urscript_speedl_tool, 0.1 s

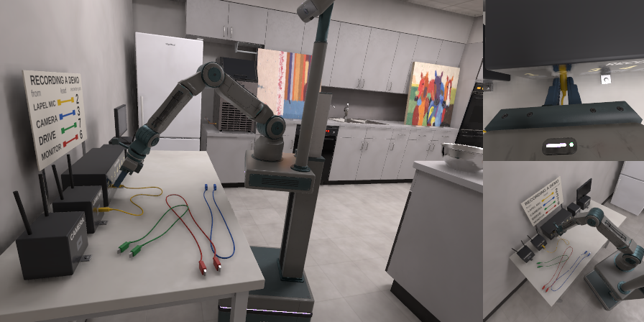R -457 407 905, -50 85 -14, -26 0 96, 13. Base. Camera 470, 2 29 96, 100 -8 0

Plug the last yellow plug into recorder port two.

speedl(in_tool([0.012, 0.000, 0.006, 0.00, 0.00, 0.00]), a=5)
rq_move(255)
set_base([0.000, 0.000, 0.00])
